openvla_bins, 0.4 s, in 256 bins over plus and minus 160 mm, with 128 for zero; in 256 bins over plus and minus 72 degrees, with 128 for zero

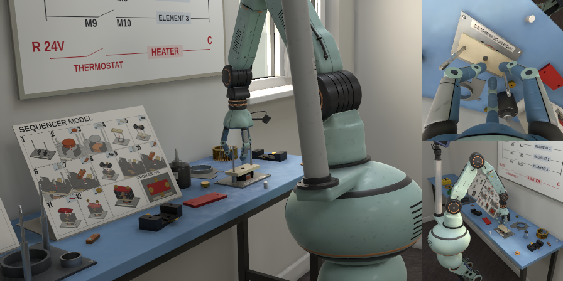R 90 46 1622, 4 98 19, -61 17 -77, 27, tips 0 -21 146, 19 11 147, -18 11 147. Base. Camera 445, -4 -98 -19

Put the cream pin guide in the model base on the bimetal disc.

128 135 130 128 128 128 48 128 128 128 128 128 128 128 128 128 128 128 128
